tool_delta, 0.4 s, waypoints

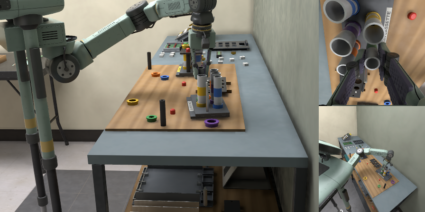R 128 364 1472, -2 99 13, -100 -1 -7, 22. Base. Camera 502, -1 31 95, 100 5 0

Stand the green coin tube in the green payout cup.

R503500508500500500478 B500500500
